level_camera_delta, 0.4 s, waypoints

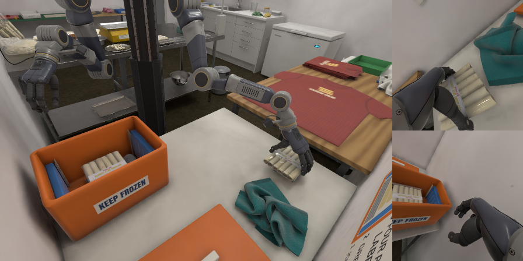R -448 344 530, 0 96 -30, 1 -30 -96, 46, tips 15 17 124, 24 77 125, 6 77 125, -10 40 66, -22 39 59. L 374 541 509, -1 100 1, -63 -1 78, 96, tips 16 22 118, 21 -115 119, 4 -114 121, -13 -115 116, -28 -104 102. Base. Camera 597, 3 62 78, 100 -5 0

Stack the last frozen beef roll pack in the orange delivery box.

R499500500500500500500t500500500i500500500m500501500r500500500l500500499 L423442488500524500500t497484504i501511504m500507502r501503501l499498499 B500500500
